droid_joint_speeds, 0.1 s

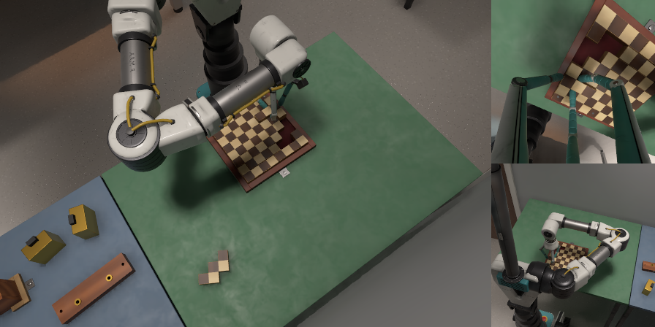R joints 91 35 -89 126 -95 91 2, 345 -43 41, -1 0 -100, 0 -100 0, 33, tips 0 -30 200, 17 9 200, -17 9 201. Torso joints 259. Base. Camera 796 -373 961, -35 17 -92, 57 82 -7

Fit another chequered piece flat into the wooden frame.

[0.01, 0.02, 0.01, 0.02, 0.02, 0.01, 0.00, 0.81, 0.000, 0.000, 0.000, 0.000, 0.000, 0.000, -0.015, -0.007, 0.001, 0.000, 0.000, 0.000, 0.00]
